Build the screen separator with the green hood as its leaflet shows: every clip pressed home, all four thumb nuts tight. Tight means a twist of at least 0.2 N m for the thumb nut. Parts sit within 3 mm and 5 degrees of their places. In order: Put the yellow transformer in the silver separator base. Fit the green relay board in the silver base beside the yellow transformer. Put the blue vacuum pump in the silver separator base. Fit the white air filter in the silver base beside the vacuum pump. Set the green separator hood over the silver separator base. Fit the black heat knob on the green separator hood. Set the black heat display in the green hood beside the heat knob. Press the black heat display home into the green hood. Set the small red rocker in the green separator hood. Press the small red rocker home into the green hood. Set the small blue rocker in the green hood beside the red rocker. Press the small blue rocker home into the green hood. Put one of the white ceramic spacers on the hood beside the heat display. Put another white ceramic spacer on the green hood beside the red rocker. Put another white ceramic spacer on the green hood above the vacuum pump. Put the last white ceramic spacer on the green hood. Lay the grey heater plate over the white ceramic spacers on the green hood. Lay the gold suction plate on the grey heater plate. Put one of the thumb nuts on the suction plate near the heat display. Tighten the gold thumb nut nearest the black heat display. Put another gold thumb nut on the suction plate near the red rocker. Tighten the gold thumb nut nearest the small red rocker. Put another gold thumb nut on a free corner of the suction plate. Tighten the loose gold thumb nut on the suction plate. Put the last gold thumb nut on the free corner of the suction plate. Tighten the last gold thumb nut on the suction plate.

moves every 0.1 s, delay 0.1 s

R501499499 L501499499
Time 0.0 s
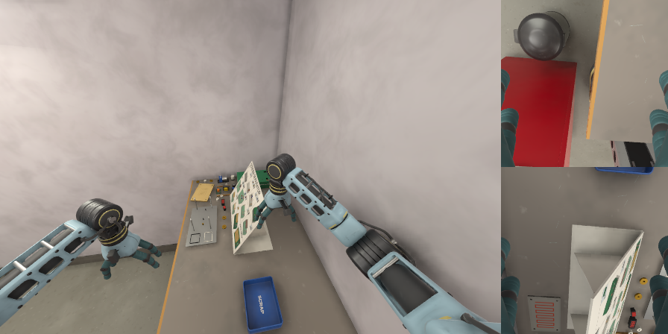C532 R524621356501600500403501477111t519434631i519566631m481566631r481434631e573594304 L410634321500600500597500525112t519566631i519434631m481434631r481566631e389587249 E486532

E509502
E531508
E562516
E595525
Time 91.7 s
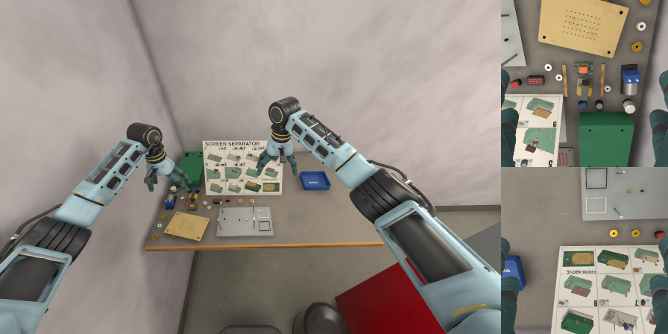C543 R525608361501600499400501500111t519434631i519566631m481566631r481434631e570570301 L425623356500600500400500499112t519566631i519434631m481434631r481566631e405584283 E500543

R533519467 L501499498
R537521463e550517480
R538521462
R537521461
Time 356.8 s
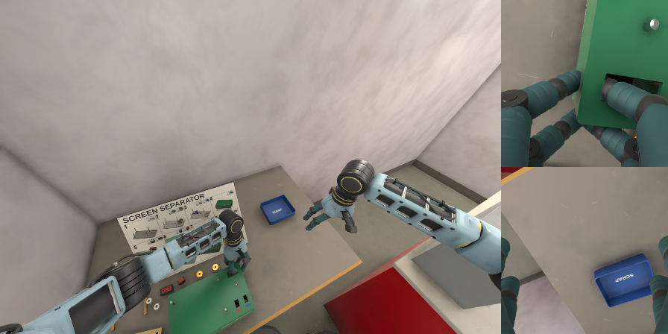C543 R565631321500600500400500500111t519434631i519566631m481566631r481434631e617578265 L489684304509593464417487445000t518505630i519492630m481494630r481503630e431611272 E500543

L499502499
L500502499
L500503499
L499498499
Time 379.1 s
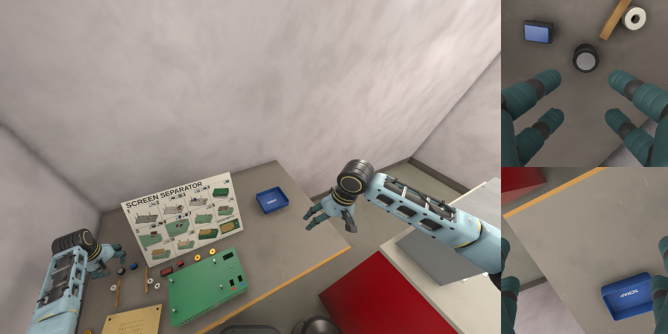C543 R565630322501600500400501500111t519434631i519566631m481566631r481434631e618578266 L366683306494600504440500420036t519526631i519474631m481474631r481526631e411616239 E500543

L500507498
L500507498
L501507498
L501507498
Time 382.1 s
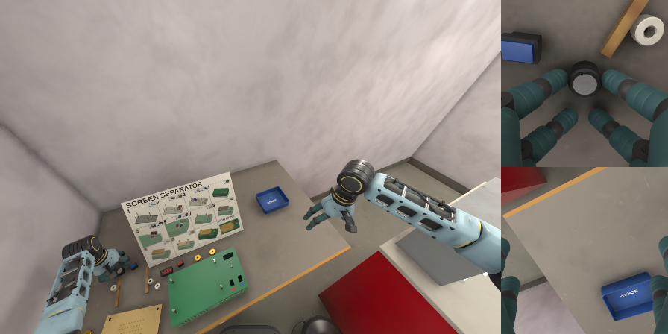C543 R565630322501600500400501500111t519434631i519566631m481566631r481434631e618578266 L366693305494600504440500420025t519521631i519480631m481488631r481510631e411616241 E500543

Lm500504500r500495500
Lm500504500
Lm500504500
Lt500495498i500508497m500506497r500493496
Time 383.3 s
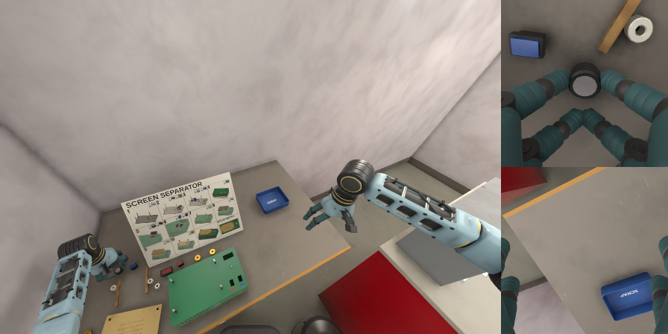C543 R565630322501600500400501500111t519434631i519566631m481566631r481434631e618578266 L367687304494600505440500420020t519518630i519482631m481493630r481504631e412616238 E500543

L507479482t500486495i500522490m500520489r500479487
L505487488
hold
hold
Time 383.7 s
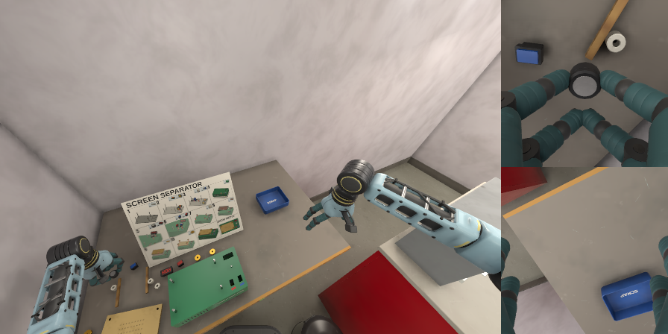C543 R565630322501600500400501500111t519434631i519566631m481566631r481434631e618578266 L368682300493600505440500420019t519518630i519482631m481493630r481504631e413617233 E500543

hold
hold
hold
hold
hold
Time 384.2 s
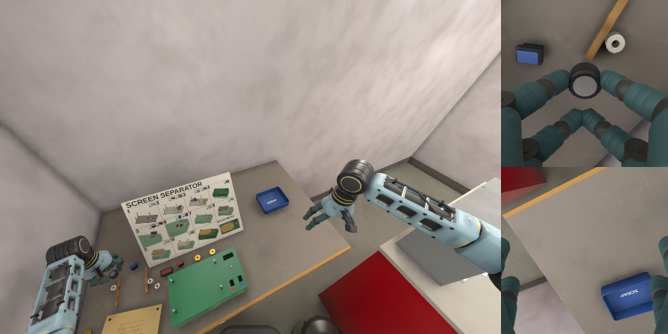C543 R565630322501600500400501500111t519434631i519566631m481566631r481434631e618578266 L368682299494600504440500420019t519518630i519482631m481493630r481504631e413617232 E500543

hold
hold
L513491494500504500500
L527483488500508500500
L539478484500510500500
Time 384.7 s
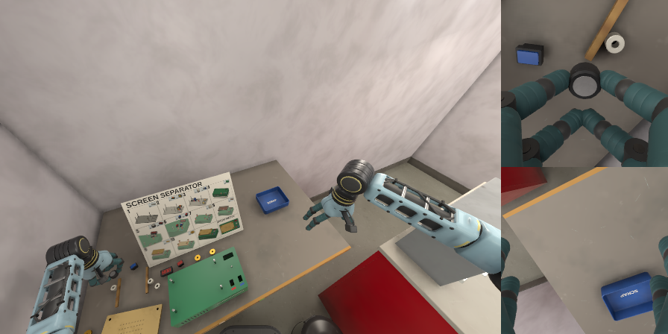C543 R565631322501600500400501500111t519434631i519566631m481566631r481434631e618578266 L370680299494600505438500422019t519518630i519482631m481493630r481504631e415617229 E500543

L544476482500511500500
L544475483500512499500
L544475484500512499500
L546476485500512499500
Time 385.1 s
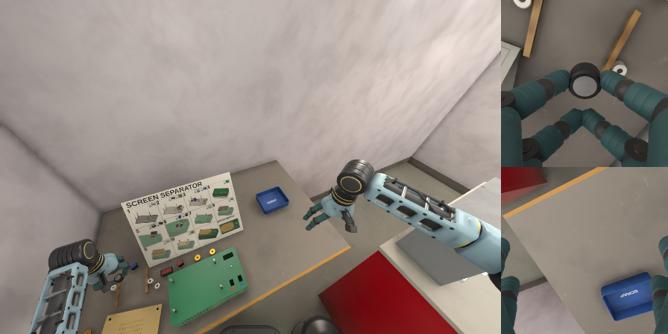C543 R565630322501600500400501500111t519434631i519566631m481566631r481434631e618578266 L382674295493600505430499429019t519518630i519482631m481493630r481504631e418618222 E500543

L548478485500512499500e516498476
L550480485500512499500
L551482486500512499500
L551482486499512499500
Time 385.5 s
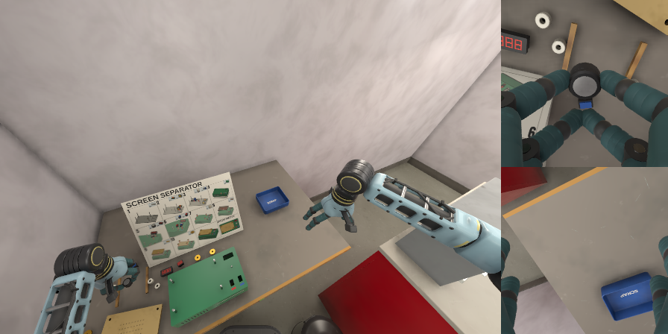C543 R565631322501600500400501500111t519434631i519566631m481566631r481434631e618578266 L399666290495600507420500440019t519518630i519483631m481493630r481504631e424617211 E500543

L547483487499511499500
L533487490499508499500
L518493494500505499500
hold
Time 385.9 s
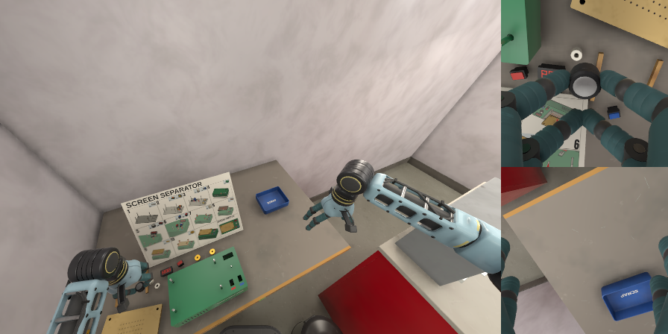C543 R565631322500600500400500500111t519434631i519566631m481566631r481434631e617578266 L412661286495600507414499449019t519518630i519483631m481493630r481504631e426616207 E500543

hold
hold
hold
L502500500
L508501504
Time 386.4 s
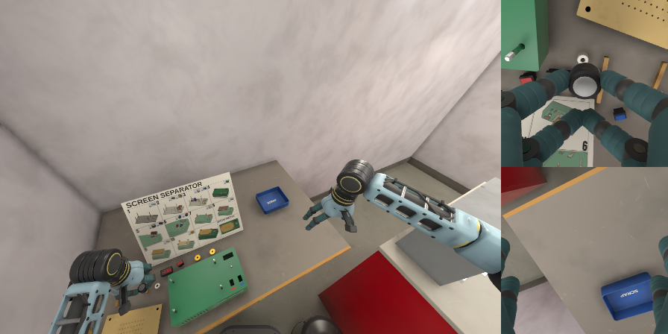C543 R565631322501600500400501500111t519434631i519566631m481566631r481434631e618578266 L414660286496600507413500450019t519518630i519483631m481493630r481504631e426615206 E500543

L520503512500502500500
L535504521500504500500
L552504531500506500500e499511531
L569503537500508499500e498513542
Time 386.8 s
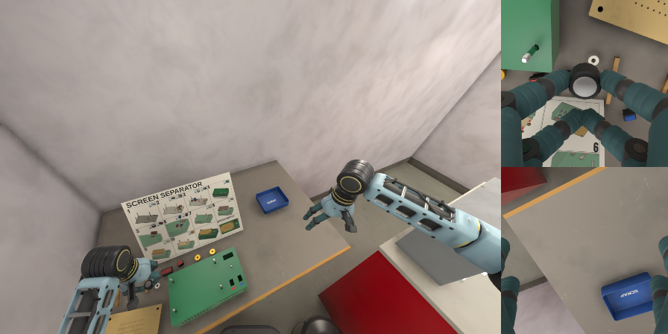C543 R565631322501600500400501500111t519434631i519566631m481566631r481434631e618578266 L419661289496600507412500452019t519518630i519483631m481493630r481504631e427617210 E500543

L584501539500510499500e499513551
L594499537501513499500e503511558
L600497531501515499500e505508563
L599496522501517499500e506503564
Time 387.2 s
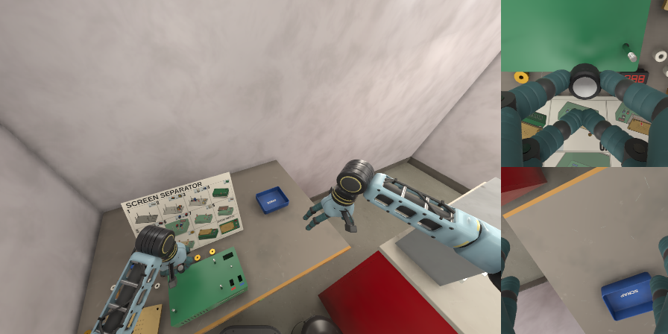C543 R565631322501600500400501500111t519434631i519566631m481566631r481434631e617578266 L448662303497600507407500463019t519518630i519483630m481493630r481504631e427622230 E500543

L590498512501517499500e504498560
L574501503500516499500e500494553
L554505497500514499500e496492543
L534506495500511499500e493492531
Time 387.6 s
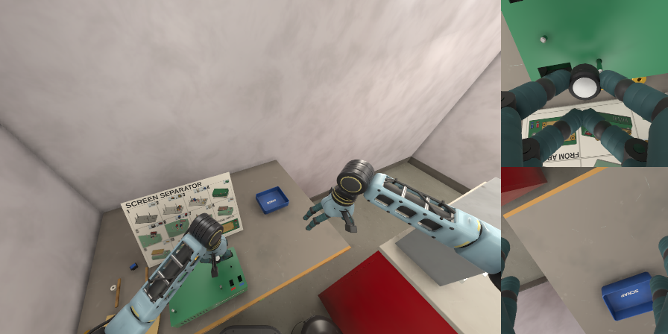C543 R565631322501600500400501500111t519434631i519566631m481566631r481434631e617578266 L476662308497600508402499480019t519518630i519483630m481493630r481504631e428621248 E500543

L518505495
L508503497
hold
hold
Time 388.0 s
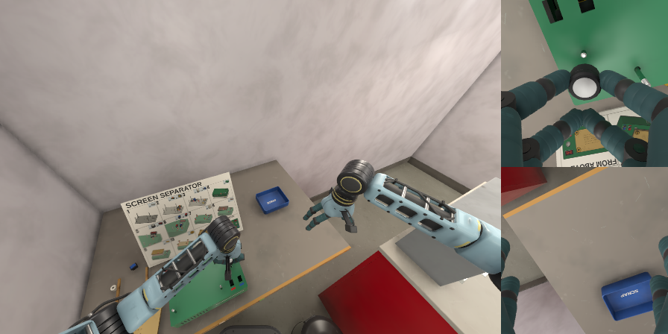C543 R565631322500600500400500500111t519434631i519566631m481566631r481434631e617578266 L483664307498600508401499488018t519518630i519483630m481493630r481504631e427620252 E500543

hold
L499500499500500499500
hold
hold
hold
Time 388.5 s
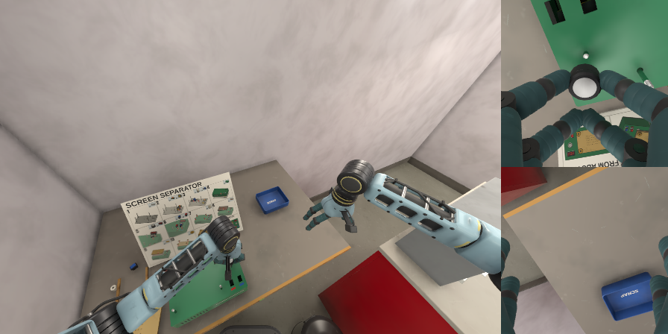C543 R565631322500600500400500500111t519434631i519566631m481566631r481434631e617578266 L483664307499600508401500488018t519518630i519483630m481493630r481504631e426620252 E500543

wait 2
L500501499
L499503498
L499505498
L498506498
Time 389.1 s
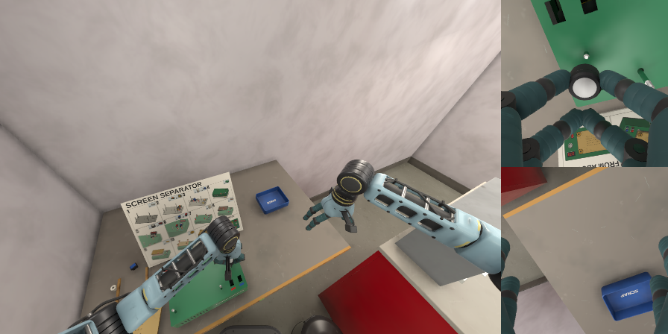C543 R565631322500600500400500500111t519434631i519566631m481566631r481434631e617578266 L483664307499600508401500488018t519518630i519483630m481493630r481504631e426620252 E500543

L498507498
L498507498
L499507498
L499507498
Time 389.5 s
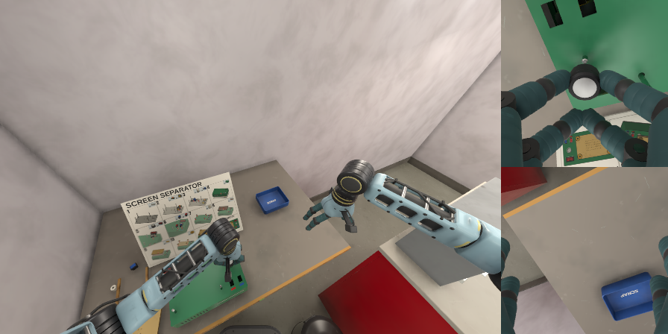C543 R565631322500600500400500500111t519434631i519566631m481566631r481434631e617578266 L483667307499600508401500488018t519518630i519483630m481493630r481504631e426620251 E500543

L499507498
L499507498
L499507499
L498507499
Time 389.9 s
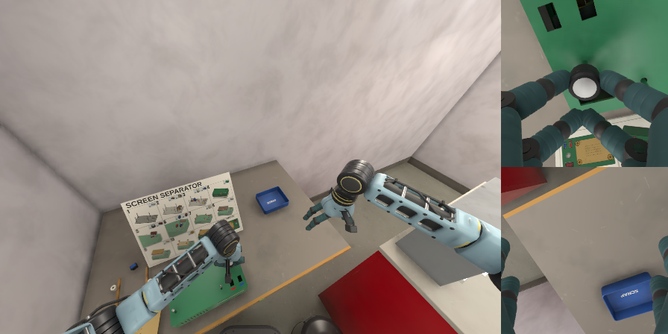C543 R565631322500600500400500500111t519434631i519566631m481566631r481434631e617578266 L483669306499600508401500488018t519518630i519483630m481493630r481504631e426620251 E500543

L499507499
L499508499
L499506499
L499504499
